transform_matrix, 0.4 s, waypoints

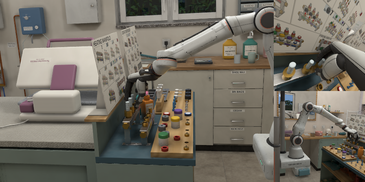R 732 -80 1004, 24 -8 -97, 72 -65 23, 22, tips 17 46 176, 34 87 178, 9 92 179, -14 57 84, -30 58 76. Base. Camera 451 1349 1435, 17 -95 -25, -98 -17 -5
matrix: 0.648 0.723 0.242 0.732 0.755 -0.651 -0.076 -0.080 0.103 0.232 -0.967 1.004; gripper: 0.022; thumb: 0.017 0.046 0.176; index: 0.034 0.087 0.178; middle: 0.009 0.092 0.179; ring: -0.014 0.057 0.084; little: -0.030 0.058 0.076
base: 0.000 0.000 0.000

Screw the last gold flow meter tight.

matrix: 0.893 0.405 0.196 0.733 0.438 -0.883 -0.169 -0.079 0.105 0.237 -0.966 1.003; gripper: 0.008; thumb: 0.028 0.072 0.166; index: 0.031 0.074 0.173; middle: 0.008 0.073 0.171; ring: -0.014 0.060 0.080; little: -0.030 0.059 0.073
